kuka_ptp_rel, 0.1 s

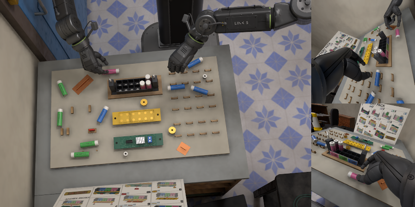R joints -39 48 22 122 75 -45 8, 355 -316 64, 1 50 -86, 100 2 2, 10, tips 13 24 104, 13 57 105, 5 37 62, -8 34 55, -18 33 50. L joints 80 28 -104 123 29 -53 65, 412 -61 136, 13 -12 -98, -62 76 -18, 14, tips 13 -21 105, 13 -57 106, 6 -37 63, -8 -33 56, -18 -33 50. Torso joints 811. Base. Camera 960 -101 1364, -32 -3 -95, 7 100 -6

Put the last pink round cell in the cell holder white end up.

R: PTP_REL {A1 -1.51, A2 0.41, A3 4.06, A4 2.09, A5 -1.36, A6 -1.53, A7 0.40}
R: GRIP(13.3)
R: SET_thumb({thumb_x -0.4, thumb_y -1.7, thumb_z 0.8})
L: PTP_REL {A1 -2.03, A2 -3.35, A3 1.51, A4 -1.83, A5 -0.23, A6 -3.34, A7 3.90}
L: GRIP(13.3)
